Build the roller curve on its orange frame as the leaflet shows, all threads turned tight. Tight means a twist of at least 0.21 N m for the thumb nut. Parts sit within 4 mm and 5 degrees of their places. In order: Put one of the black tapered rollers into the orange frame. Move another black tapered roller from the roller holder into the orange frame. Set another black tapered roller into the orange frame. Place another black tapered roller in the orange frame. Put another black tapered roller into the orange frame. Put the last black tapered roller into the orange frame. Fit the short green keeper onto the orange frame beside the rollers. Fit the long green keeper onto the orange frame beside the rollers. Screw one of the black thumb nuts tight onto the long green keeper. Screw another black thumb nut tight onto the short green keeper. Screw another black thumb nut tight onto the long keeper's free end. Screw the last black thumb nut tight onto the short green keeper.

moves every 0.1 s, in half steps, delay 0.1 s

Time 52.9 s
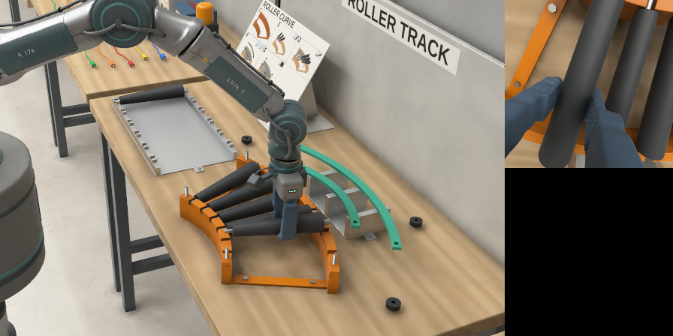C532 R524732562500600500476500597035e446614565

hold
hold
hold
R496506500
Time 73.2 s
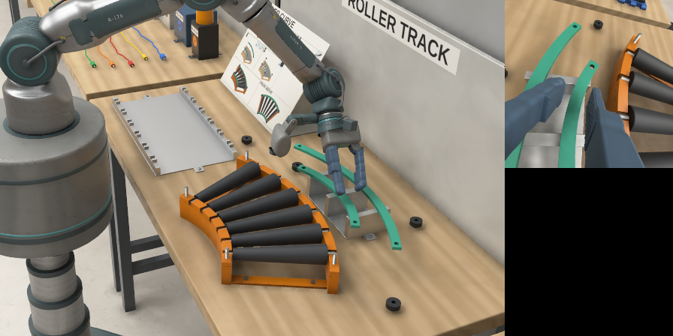C532 R560723585518570430403500475032e477616624

hold
R498514501
R500530500
R501534502
R503522501499498498468
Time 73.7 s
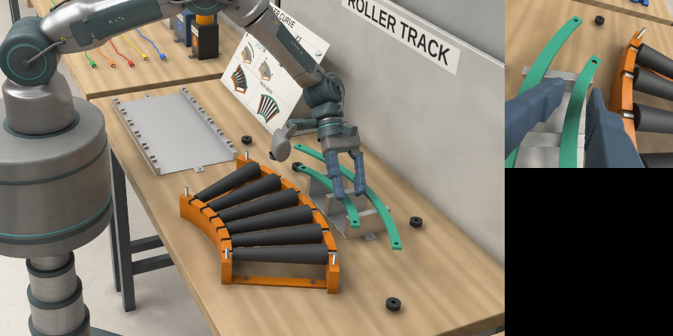C532 R560728585517570430403500475032e478619624

R500510500
R497502499
hold
hold
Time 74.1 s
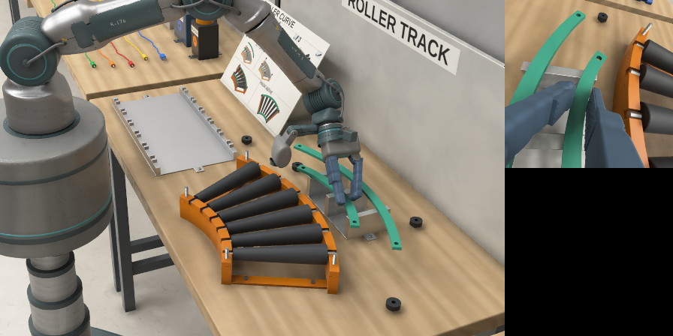C532 R561730585519569430403500475019e479621624

hold
R497492502
R496472500
R491448496
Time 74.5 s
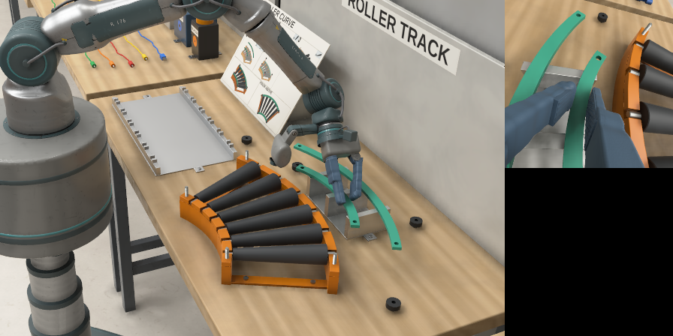C532 R561730585518569430403500475018e479621624

R472438482498500501500
R446444467494500501500
R420462451492500503500
R398480443490500504500
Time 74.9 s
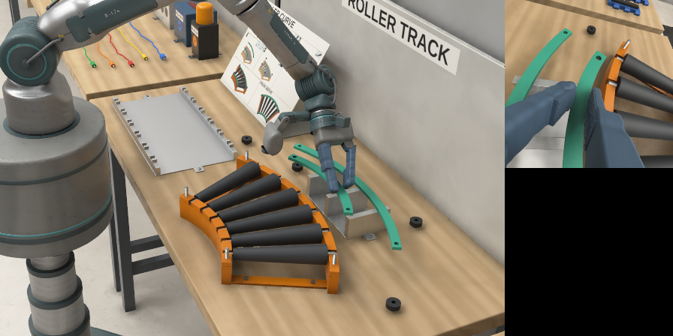C532 R554719580519568429403499474018e475610622

R383492439490500504500
R379496439494500501500
R377496443498500501500
R376498446501500502500
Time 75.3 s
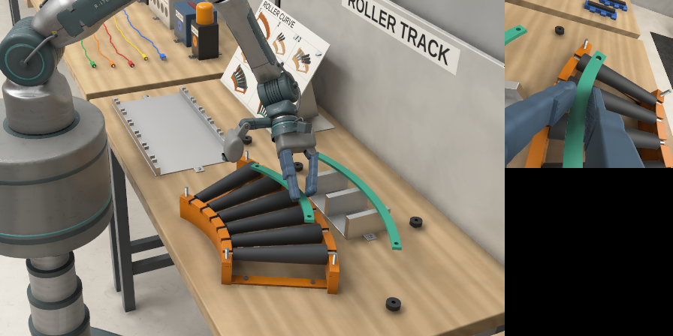C532 R530718568519564426404497473018e468598617

R375498448503500501500
R376500453504502500500
R382506459509504499500
R394512467509506499500
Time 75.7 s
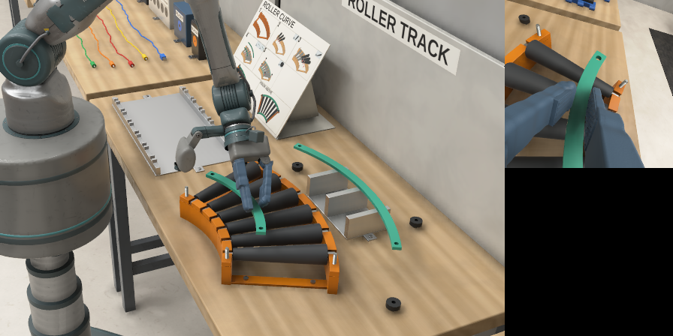C532 R505718557520566428404498472018e460588609

R425520479507506500500
R456522490504504500500
R479516497
hold
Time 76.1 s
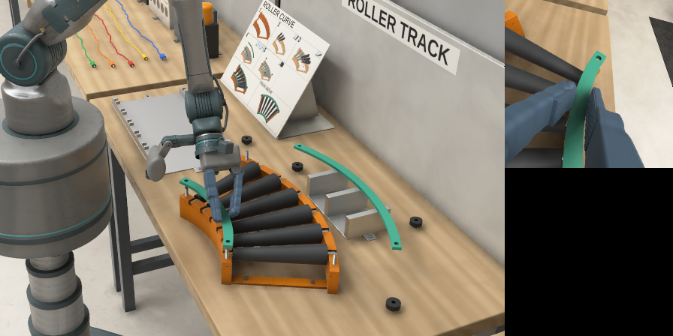C532 R492723553518569430403500475018e457586603

hold
hold
R499500498
R499504498
R500508500498502501500
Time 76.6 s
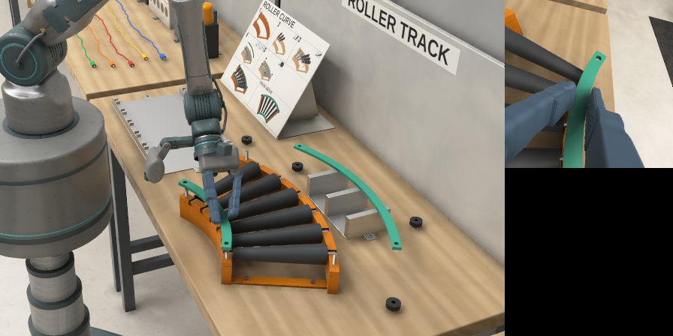C532 R492723553518569430403500475018e458587602

R498514501
R496520500
R494524499
R494522499
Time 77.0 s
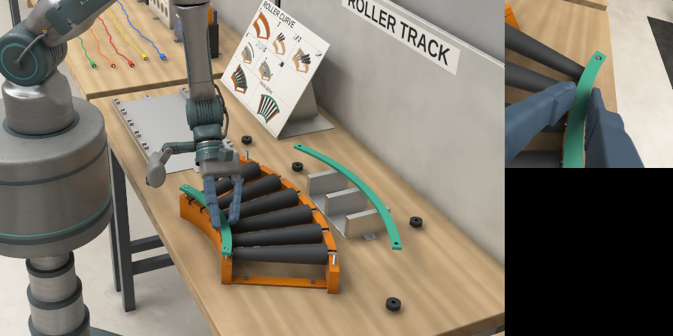C532 R492727553517569429403500476018e460590602

R496518500
hold
R496502500
hold
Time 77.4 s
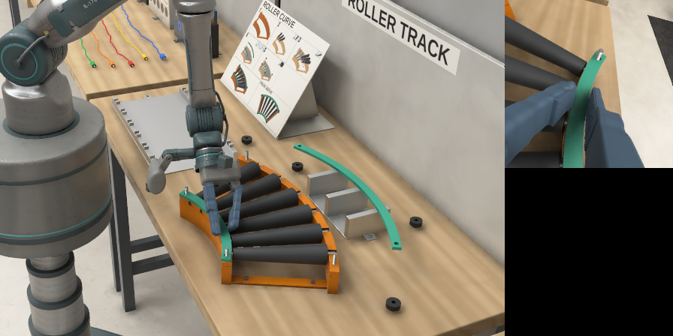C532 R492731553517569430403500476018e463593602

hold
R494498499500500500511
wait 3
R498496501
hold
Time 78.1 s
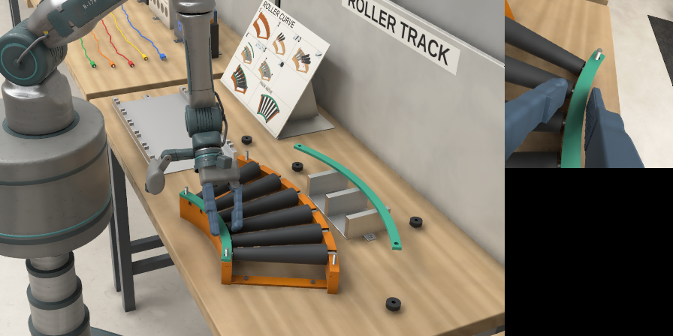C532 R491731553517569430403500476029e463593601

R498486501
R496468498
R500448500
R508432502497498499500
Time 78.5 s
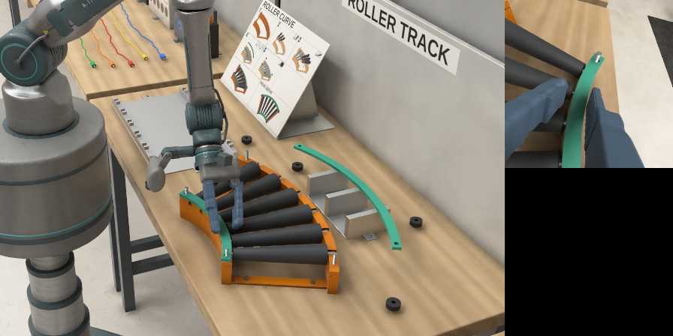C532 R491728553517569430403500476029e461591602

R532434506496498500503
R562450513492496503500
R592470518490496504500
R609484526488496503500
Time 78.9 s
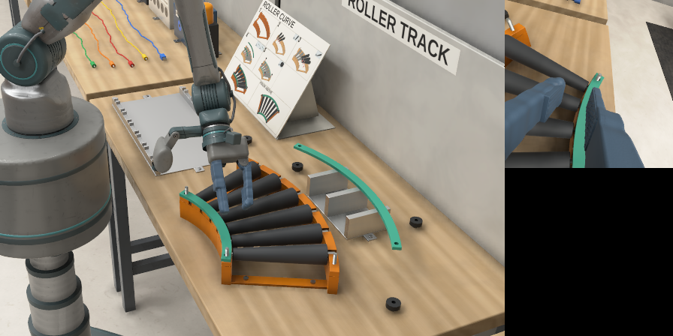C532 R498716554518567428403498474032e455584605

R616492531488498503500
R617494535491500501500
R617494535496500500500
R616494538497500499500
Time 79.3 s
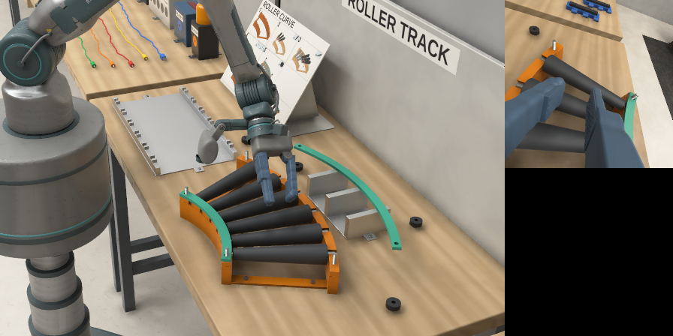C532 R522714560516562423404493474032e463592612

R615494541499502498500
R613496545501502497500
R612496547505502497500
R611496548508500495500
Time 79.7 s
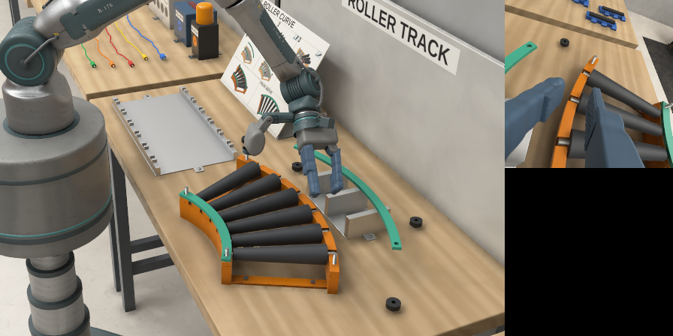C532 R547713569514562423403493476032e472605618

R605498547510500494500
R597502545512498493500
R579512540510498494500
R555526527508498495500
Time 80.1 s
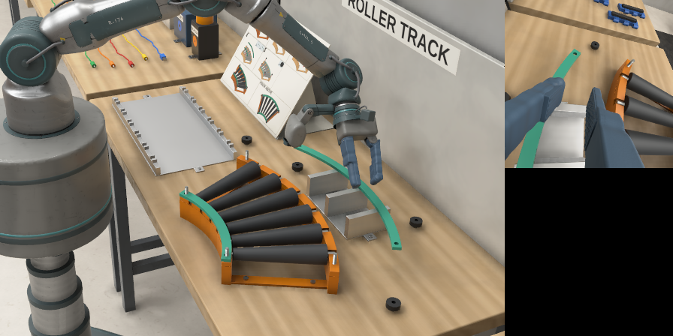C532 R569714579515567427403497477032e479620621

R528538515
R510540505502498496500
R501530502
R497512499
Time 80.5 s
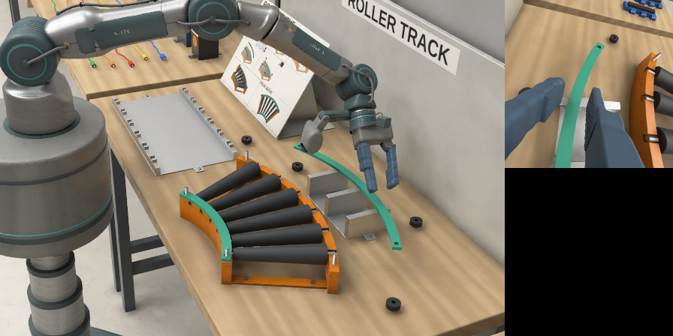C532 R578721583516570430403499476032e483632623

hold
hold
hold
hold
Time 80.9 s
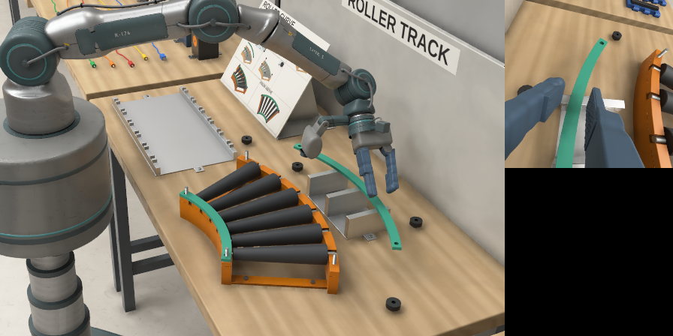C532 R578723583517570430403500476032e483633623

R498514501
R500530500
R500534500
R501524502
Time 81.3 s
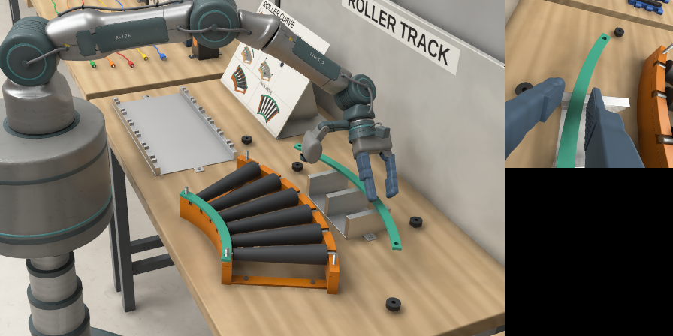C532 R578728583517570430403500476032e483636623

R498510501
R497502502500498500500
hold
R497496499500500500468
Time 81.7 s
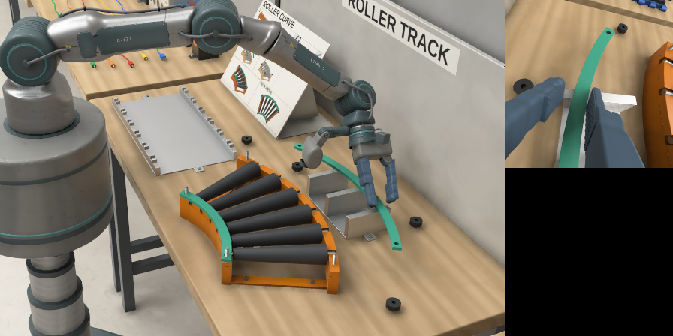C532 R579730583518570430403500475032e484640623

hold
hold
R496496500
hold
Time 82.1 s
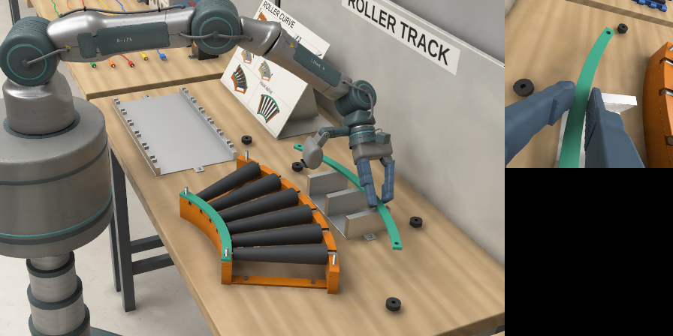C532 R579730583517570430403500476019e484640623

hold
R496492500
R496474500
R494452499
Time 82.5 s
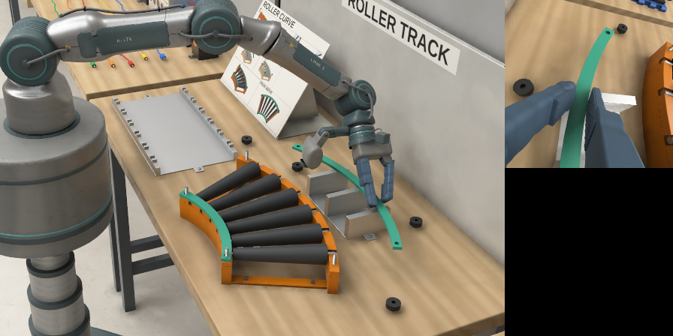C532 R579730583517569430403500476018e484639623

R483440492500500500500
R465442482498500501500
R441458471
R423476464497502502500
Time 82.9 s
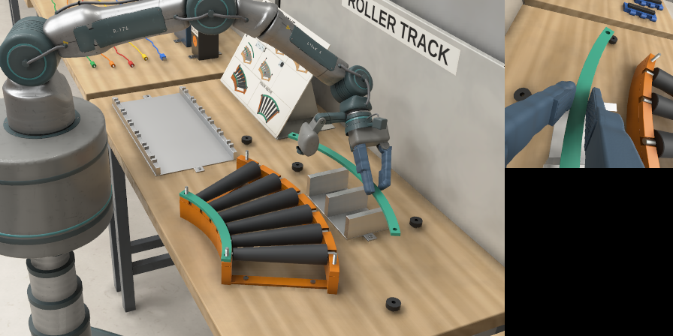C532 R574719581518569430403500475018e482628622

R407490457
R400496454
R401502458503500501500
R412510465504500500500
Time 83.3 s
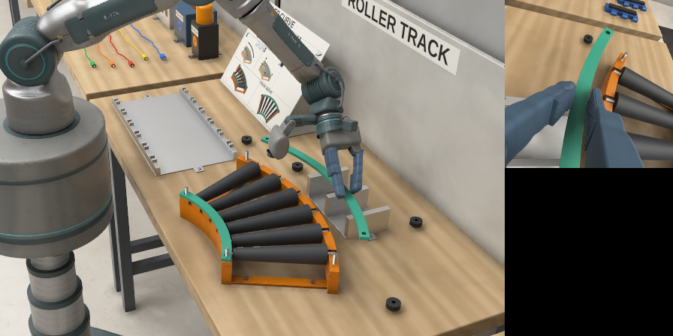C532 R556718572518568429403499475018e475611618

R437518478504502500500
R462520488
R483514496
hold
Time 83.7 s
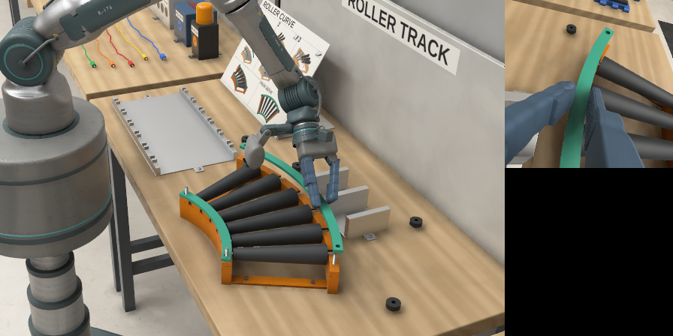C532 R545722568518569430403500475018e472605614

hold
R496496500502500499500
hold
hold
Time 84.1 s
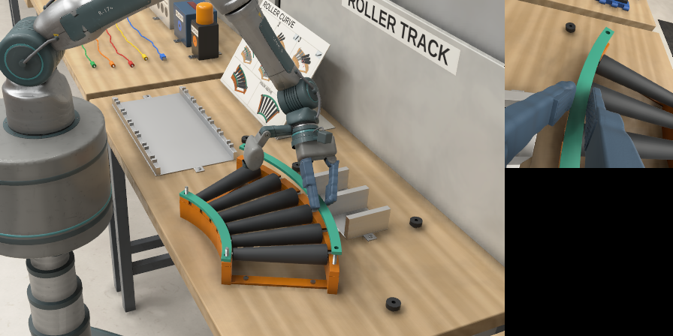C532 R544722568518570430403501476018e472605614

R497498499
R497500499
R497504499501502502500
R498506501
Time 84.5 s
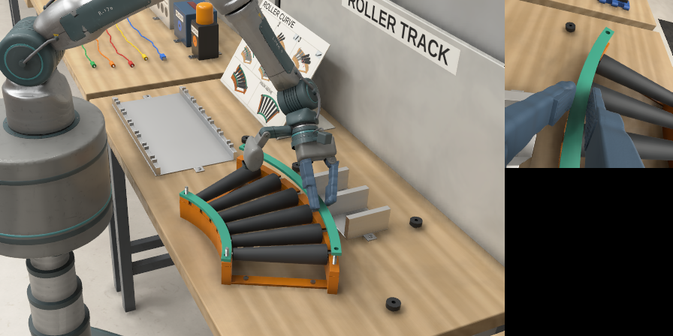C532 R544723568518570430403501476018e472605614

R497510499
R497514499
R496518500
R496522500497500499500
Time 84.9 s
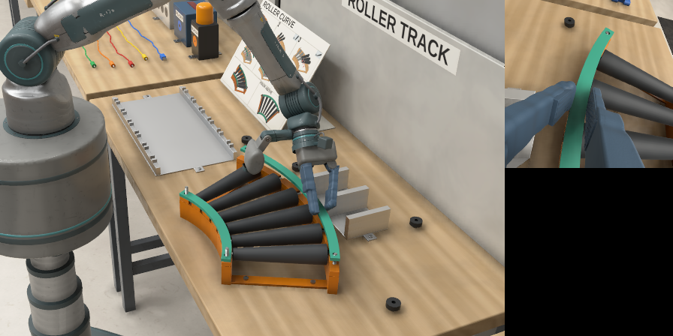C532 R545726568516570431403500477018e473607614

R496522500
R494518499
hold
R494500499
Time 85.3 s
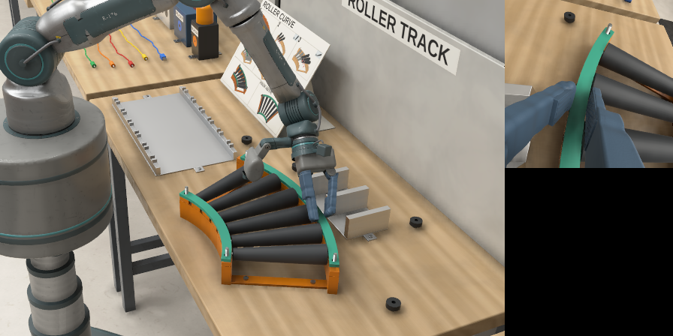C532 R544731568517569430403500477018e475611614

hold
hold
hold
hold
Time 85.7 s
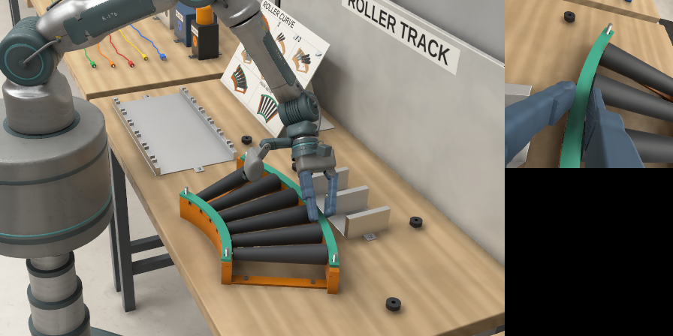C532 R545731568517569430403500477018e475611614

R494500499500500500510
hold
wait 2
R497494502
R497480502502500499500
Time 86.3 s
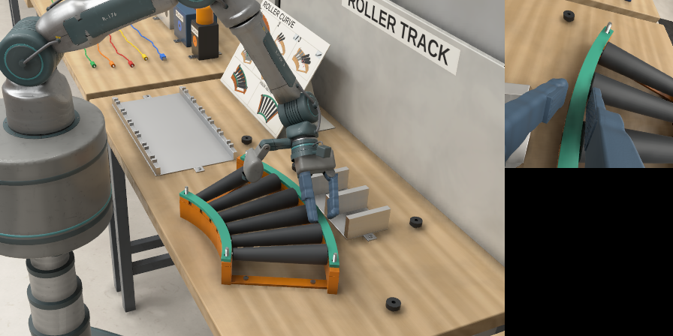C532 R544731567516569430403500477028e475611614

R496464505
R495452522507506496500
R494450546514514491513
R493464580522524486500
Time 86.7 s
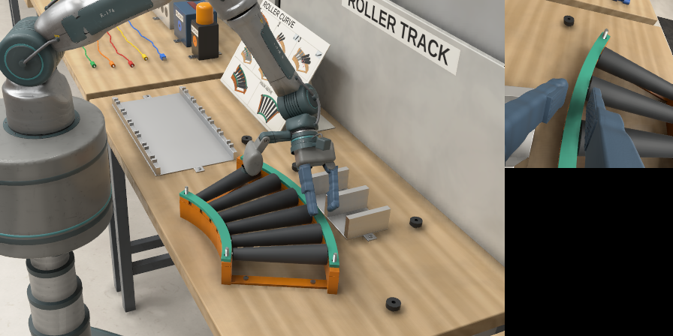C532 R544725569516571431402501478028e473606615

R493484609532534483500
R493498627538540481500
R491504633542542483500
R486506636543542485500
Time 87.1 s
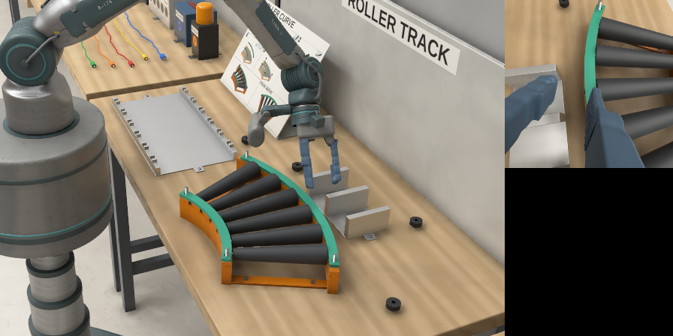C532 R543721590511582444401515502041e469600622

R485506637542544488500
R481504639543546490500
R480502638542546492500
R475504634543546497500
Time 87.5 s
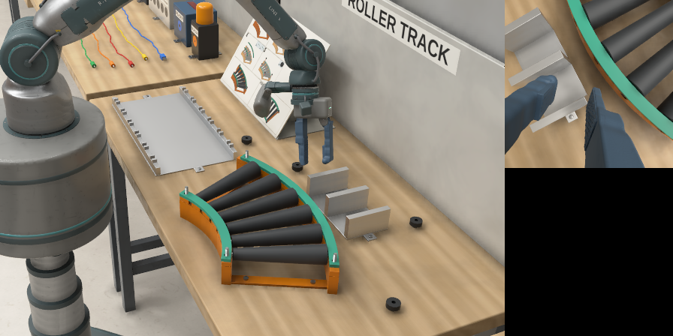C532 R540723618505594467409518537041e467598629

R475506629542544499500
R478518608535538499500
R485532581526528500500
R488552545517516501500
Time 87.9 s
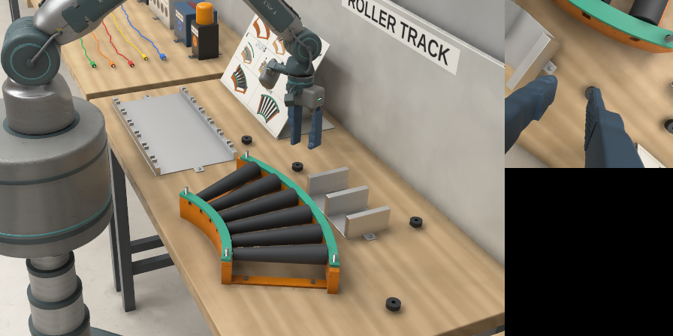C532 R536725644501600492426506566041e466598634

R494564520
R494562506503502501500
R497550502
R497528499
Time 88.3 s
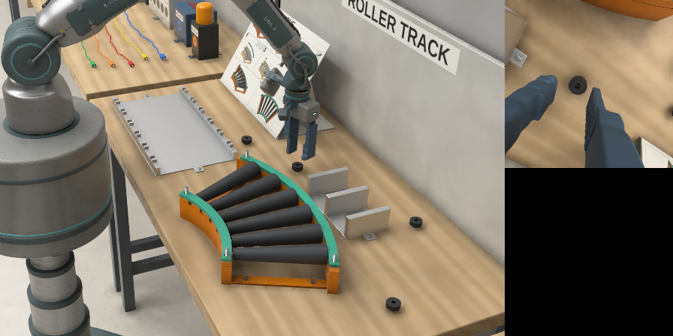C532 R535737651500600499431500572041e470605636

R496512498
hold
hold
R497508499
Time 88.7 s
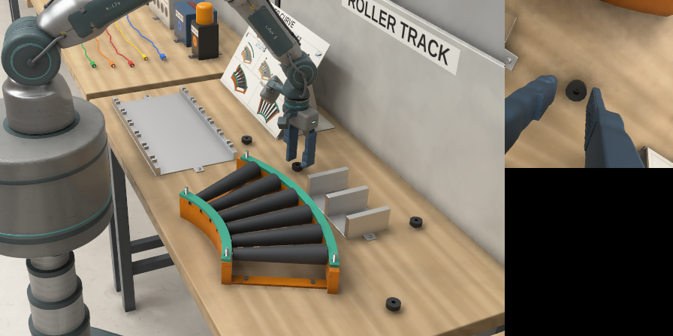C532 R535741650500600500431500572041e471608636

R497520499
R498526497
R501520497502500499460
R501508497502500499460
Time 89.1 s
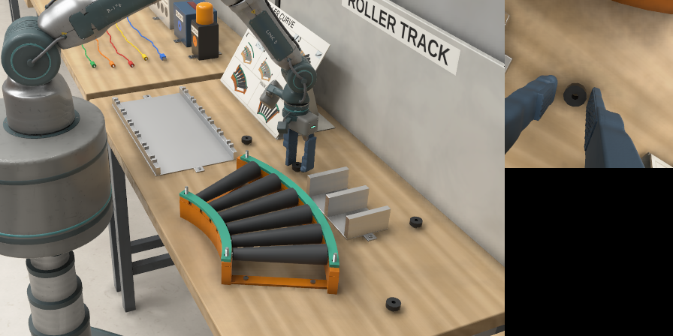C532 R535745650500600500431500572041e473610636

R499496498500500500460
R497470499
R498440501499500498473
R498412501
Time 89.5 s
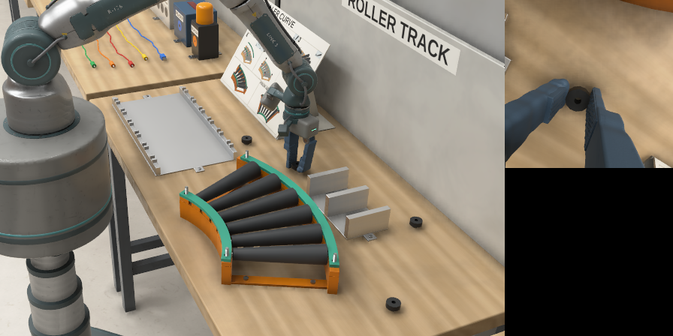C532 R535745650500600500431500572027e473610636

R494400499500494500500
R489408493501480502500
R480428487499462503500
R467456481498440501500
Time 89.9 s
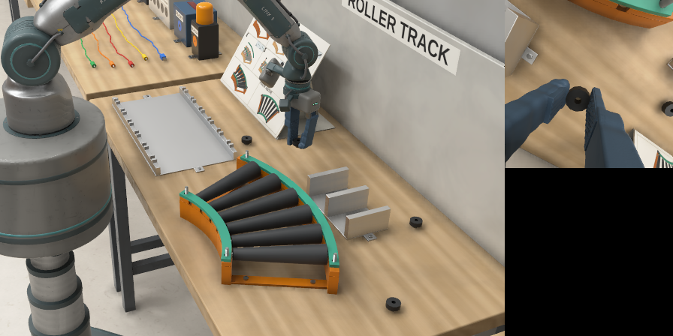C532 R534726649501600500426500568026e466598634

R459476476500422500500
R452488473501410502500
R453492470499408503500
R452492473498406501500
